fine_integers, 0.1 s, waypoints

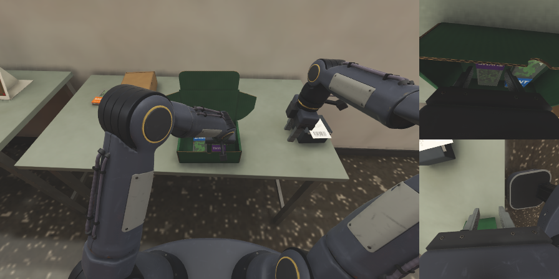R 474 -277 979, 0 9 -100, -100 7 1, 44. L 543 -40 837, 42 0 -91, 0 100 0, 73. Base. Head 0 50. Camera 50 -1 1448, 64 0 -77, 0 -100 0
47372,-27708,97862,-20993,22531,1014,4361,54341,-3951,83712,49,27079,2,7250,0,0,0,15,8722

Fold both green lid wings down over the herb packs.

48459,-27226,98300,-21617,21879,970,4361,54339,-3956,83709,72,27064,14,7250,-28,-58,0,-15,8770
